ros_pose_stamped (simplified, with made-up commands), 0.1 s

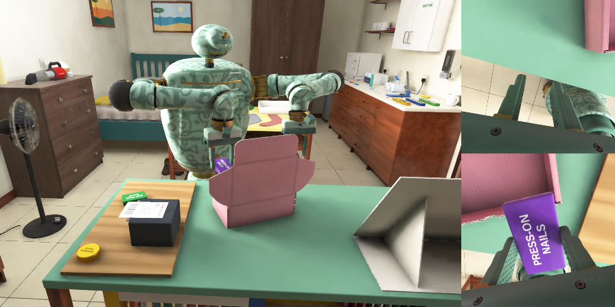R 484 -71 938, 0 -1 -100, 3 -100 1, 54. L 483 218 938, 14 1 -99, -34 -94 -6, 32. Base. Camera 1306 -354 1325, -87 33 -37, 35 94 1
right_pose: {position: {x: 0.4839, y: -0.0708, z: 0.9381}, orientation: {x: 1.000, y: 0.016, z: -0.001, w: 0.003}}
right_gripper: {position: 0.0544}
left_pose: {position: {x: 0.4826, y: 0.2182, z: 0.9385}, orientation: {x: -0.982, y: 0.176, z: -0.067, w: 0.016}}
left_gripper: {position: 0.0324}
base: {forward: 0.0000, left: 0.0000, turn_left: 0.000}

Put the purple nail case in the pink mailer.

right_pose: {position: {x: 0.5195, y: -0.0198, z: 0.9375}, orientation: {x: 1.000, y: 0.011, z: 0.002, w: -0.001}}
right_gripper: {position: 0.0520}
left_pose: {position: {x: 0.4825, y: 0.2182, z: 0.9383}, orientation: {x: -0.982, y: 0.176, z: -0.067, w: 0.016}}
base: {forward: 0.0000, left: -0.0002, turn_left: 0.000}
